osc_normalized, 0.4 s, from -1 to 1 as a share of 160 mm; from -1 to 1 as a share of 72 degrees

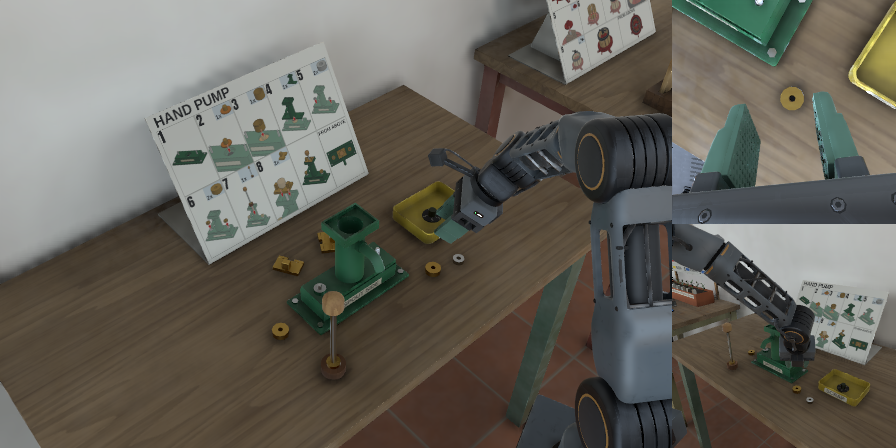R 423 -336 134, 51 17 -84, 31 -95 0, 42. Camera 161 577 1009, 34 -64 -69, -88 -47 0

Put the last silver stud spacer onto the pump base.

[-0.114, -0.305, -0.446, 0.004, 0.002, 0.535, 0.11]
